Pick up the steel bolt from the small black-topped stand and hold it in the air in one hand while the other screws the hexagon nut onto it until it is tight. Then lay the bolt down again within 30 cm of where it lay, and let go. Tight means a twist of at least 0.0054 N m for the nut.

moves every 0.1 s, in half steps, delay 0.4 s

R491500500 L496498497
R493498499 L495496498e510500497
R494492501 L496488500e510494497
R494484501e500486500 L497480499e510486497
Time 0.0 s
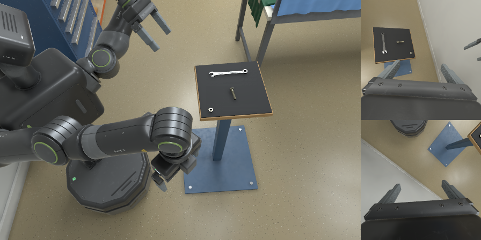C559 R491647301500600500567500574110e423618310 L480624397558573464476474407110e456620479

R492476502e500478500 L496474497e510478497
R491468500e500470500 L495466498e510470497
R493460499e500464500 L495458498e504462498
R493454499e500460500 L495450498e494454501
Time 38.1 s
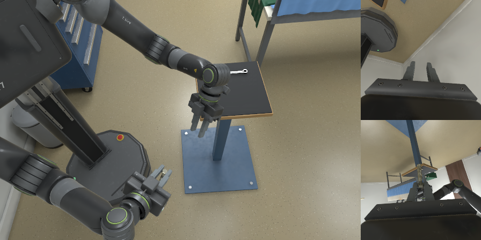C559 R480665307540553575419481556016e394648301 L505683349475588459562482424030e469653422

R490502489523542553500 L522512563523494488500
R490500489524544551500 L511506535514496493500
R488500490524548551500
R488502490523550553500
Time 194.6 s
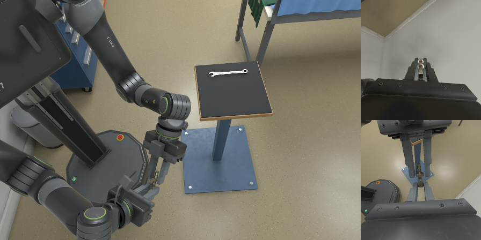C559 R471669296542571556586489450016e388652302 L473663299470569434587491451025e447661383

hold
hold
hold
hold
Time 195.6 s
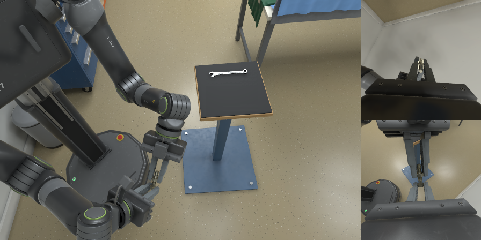C559 R471669296542571556586489450016e388652302 L472663300470569434591501459016e446661383

L496498502465578426500
L498498501465578426500
L498498501465580426500
L498498501465580426500
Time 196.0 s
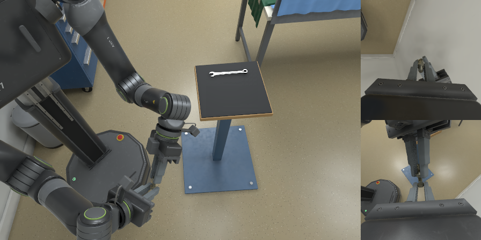C559 R471669296542571556586489450016e388652302 L472663299470570435538446425016e447661383

L498498501465578426500
L496498502464578426500
L496498502465580426500
L498498501465578426500
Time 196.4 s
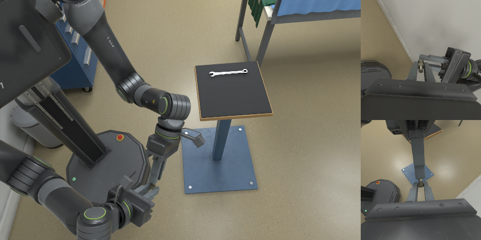C559 R471669296542571556586489450016e388652302 L472663299470570435457429444016e447661383

L497498499465578426500
L498500501466578427500
L496498502465580426500
L498498501465580426500
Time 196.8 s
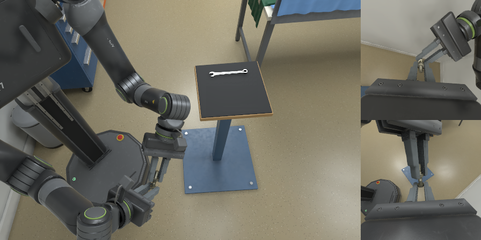C559 R471669296542571556586489450016e388652302 L472663299470569435407463503016e446661383

L498498501465578426500
L498498501465578426500
L496498502465578426500
L498498501465578426500
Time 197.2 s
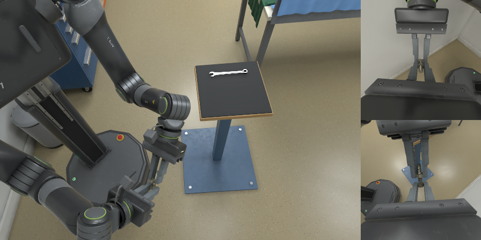C559 R471669296542571556586489450016e388652302 L472663299470569434424524560016e446661383

L498498501467578425500
L498498501470574430510
L498498501480546458509
L498498501493514486500
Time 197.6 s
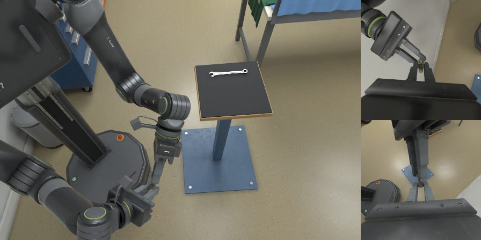C559 R471669296542571556586489450016e388652302 L472663299470569434494568573016e446661383

hold
hold
hold
hold
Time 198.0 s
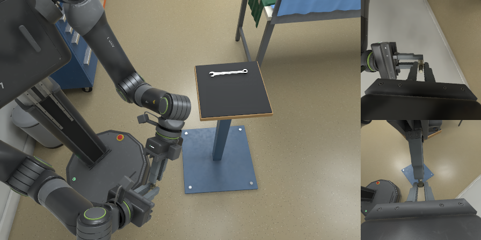C559 R471669296542571556586489449016e388652302 L472663299470569434550570550017e447661383

hold
L497500499514468531500
L496500500529434564500
L496498502535422574500
L498498501535422574500
L498498501535422574500
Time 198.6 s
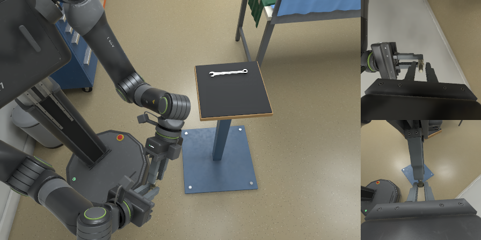C559 R471669296542571556586489450016e388652302 L472663299470569434546571553025e446661383

L498498501535422574500
L498498501534422573500
L498498501535422574500
L496498502535422574500
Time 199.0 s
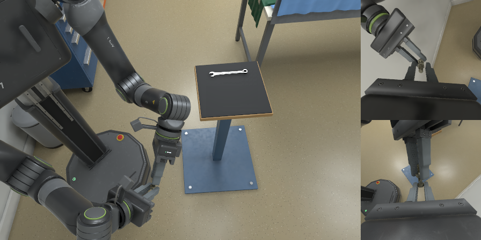C559 R471669296542571556586489450016e388652302 L472663299470569434467557575025e446661383

L498498501535422574500
L498498501534422573500
L498498501534422573500
L496500500535420574500
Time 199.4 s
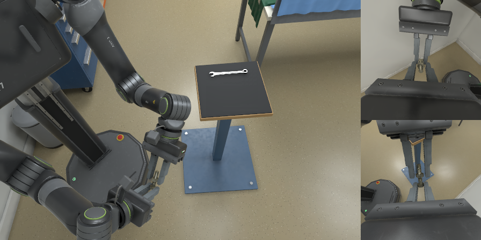C559 R471669296542571556586489450016e388652302 L472663299469569435410502544025e447661383

L496500500535422574500
L498498501535422574500
L498498501535422574500
L498498501535422574500
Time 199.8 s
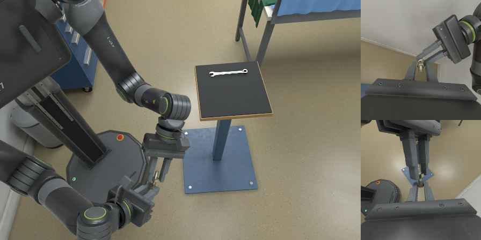C559 R471669296542571556586489450016e388652302 L472663299470569434417447482025e447661383

L498498501536422574500
L498498501536422574500
L496498502535422574500
L496498502534422573500
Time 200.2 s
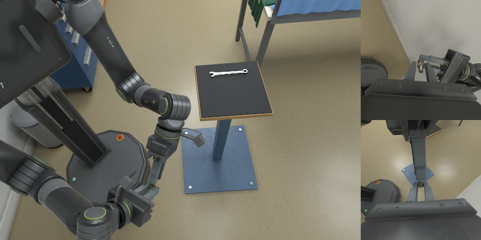C559 R471669296542571556586489450016e388652302 L472663299470569434484428432025e446661383

L498498501534422573500
L497498499535420574500
L498500501532426569475
L498498501520456542500
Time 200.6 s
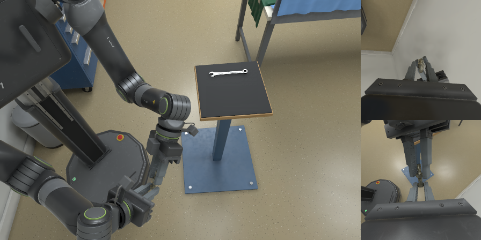C559 R471669296542571556586489450016e388652302 L472663299470569435561462431025e447661383

L498498501507486514500
hold
hold
hold
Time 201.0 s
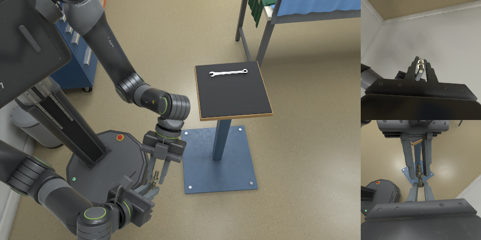C559 R471669296542571556586489450016e388652302 L472663299470569434595516474025e446661383

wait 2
L496498502486534469500
L496498502471566436500
L498500501466578427500
L497500499465578426500
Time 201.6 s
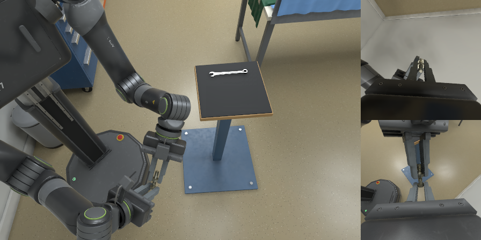C559 R471669296542571556586489450016e388652302 L472663299470569435595519477016e446661383

L498498501465578426500
L496498502465578426500
L498498501465578426500
L498498501465578426500
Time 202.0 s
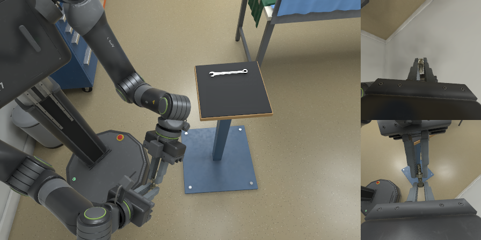C559 R471669296542572556586489449016e388652302 L472663299470569435571471436016e446661383

L497498499465578426500
L497500499465578426500
L498498501465578426500
L498498501465578426500
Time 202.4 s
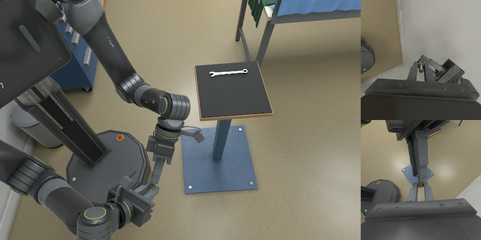C559 R471669296542571556586489450016e388652302 L472663299470569434497431428016e446661383

L498498501465578426500
L497498499465580426500
L497498499465578426500
L497498499465578426500
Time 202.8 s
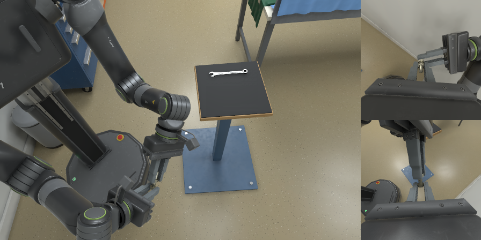C559 R471669296542571556586489450016e388652302 L472663299470569434425440471016e446661383

L496498502465578426500
L498498501465578426500
L498500501465580426500
L497498499465580426500
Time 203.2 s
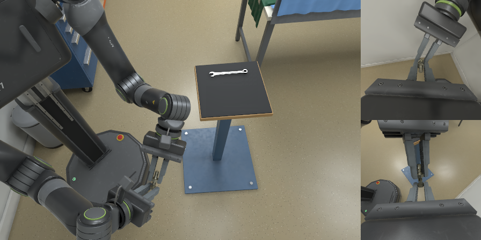C559 R471669296542571556586489450016e388652302 L472663299470569434406492535016e446661383

L497498499465578426500
L496498500465578426500
L496498502465578426500
L496498502468574431510
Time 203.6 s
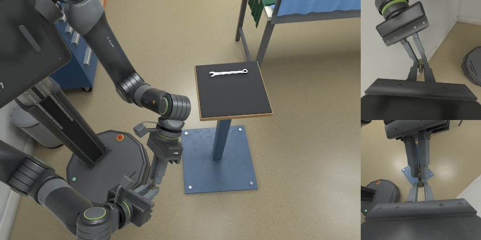C559 R471669296542571556586489450016e388652302 L472663299470569434455550574016e446661383

L498498501480544458509
L498498501493514486500
hold
hold
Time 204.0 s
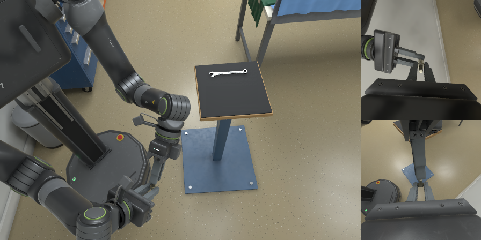C559 R471669296542571556586489450016e388652302 L472663299470569434534572560016e446661383

hold
hold
hold
L498500501516468530500
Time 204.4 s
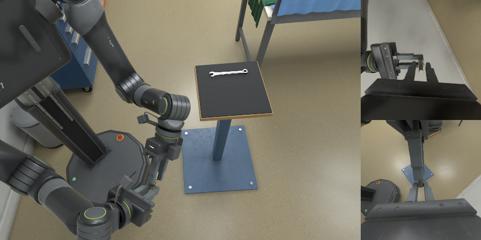C559 R471669296542571556586489450016e388652302 L472663299470569434551570550025e446661383

L498500501531434563500
L496498500535422574500
L496498500535422574500
L498498501535420574500
L498498501534420573500
L498498501534422573500
